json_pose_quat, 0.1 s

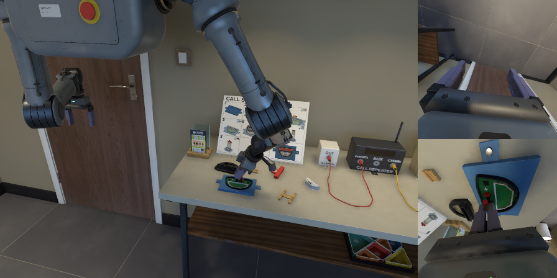R 340 -326 804, 22 42 -88, -97 1 -24, 9. L 340 391 957, 0 0 -100, -9 100 0, 94. Base. Camera -613 -436 1416, 88 22 -43, 25 -97 1
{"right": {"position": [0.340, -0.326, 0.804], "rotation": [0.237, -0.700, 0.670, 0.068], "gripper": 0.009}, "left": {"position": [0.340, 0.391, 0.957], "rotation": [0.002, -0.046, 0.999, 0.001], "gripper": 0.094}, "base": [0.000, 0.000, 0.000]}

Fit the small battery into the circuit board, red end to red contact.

{"right": {"position": [0.340, -0.326, 0.803], "rotation": [0.229, -0.702, 0.672, 0.060], "gripper": 0.000}}
